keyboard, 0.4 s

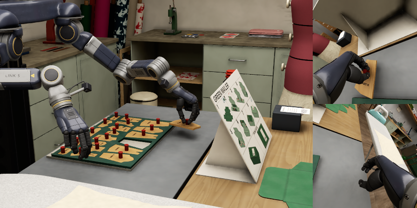R -234 499 1171, 0 100 0, 63 0 -78, 30, tips 15 24 124, 24 69 125, 6 69 125, -10 40 66, -22 39 60. L 117 544 1589, 0 100 0, -100 0 6, 6, tips 15 -35 124, 23 -54 125, 6 -59 125, -10 -40 63, -22 -40 57. Base. Camera 612, 0 29 96, 100 1 0

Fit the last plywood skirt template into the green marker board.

L> a50 r7 s22 e37 x6
